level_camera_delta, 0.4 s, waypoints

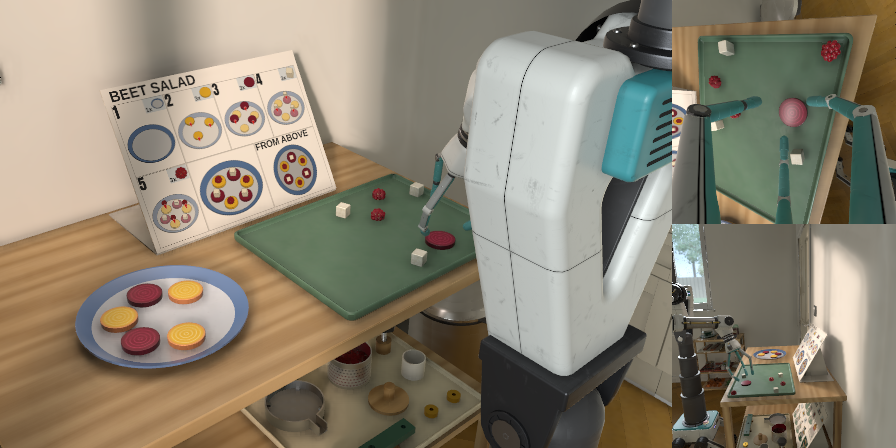R 208 627 1144, -12 91 39, 26 40 -88, 77, tips 0 -45 199, 39 23 199, -39 23 199. Base. Camera 686, 1 49 87, 100 -2 0

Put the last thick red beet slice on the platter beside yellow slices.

R496531513500500500496t500503500i498498500m502498500 B500500500
